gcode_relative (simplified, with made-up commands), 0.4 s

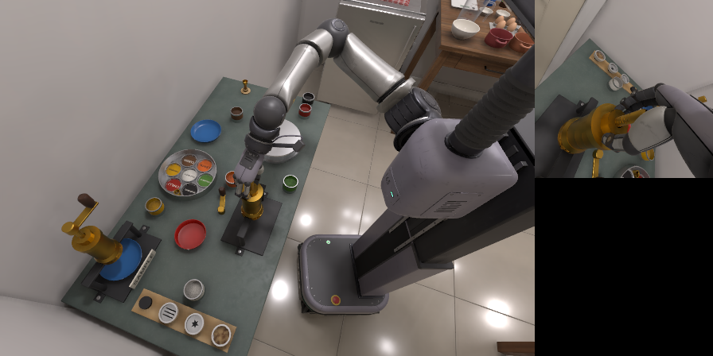R 471 -7 1075, 0 0 -100, 54 84 0, 31, tips 13 17 105, 20 61 106, 5 61 106, -8 34 55. Base. Camera 445 327 1652, -2 -54 -84, -100 0 3

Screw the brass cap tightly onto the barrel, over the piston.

G91 G1 X0.2 Y0.1 Z0.0 A0.1 B0.0 C-5.1 S13.8
M100 (thumb) 1.1 14.7 -4.1
M100 (index) -0.7 -9.5 -2.2
M100 (middle) -0.9 -5.4 -3.2
M100 (ring) 0.0 0.0 -3.3
